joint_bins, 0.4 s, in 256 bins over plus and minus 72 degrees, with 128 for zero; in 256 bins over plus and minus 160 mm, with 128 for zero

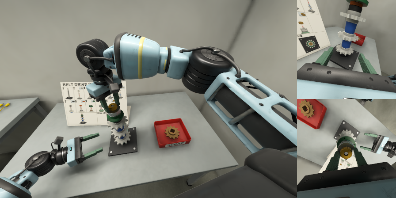R joints 128 3 -91 72 -79 94 -149, 526 33 1040, 1 0 -100, -61 79 0, 44. L joints 52 49 -47 94 -42 43 -93, 497 146 844, 23 -96 -17, -97 -24 0, 80. Torso joints 417. Base. Head -17 40. Camera 190 -25 1333, 73 -23 -64, -29 -96 0

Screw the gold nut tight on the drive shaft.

129 128 126 128 130 127 175 0 128 128 128 128 128 128 128 185 128 128 128 128 128 128
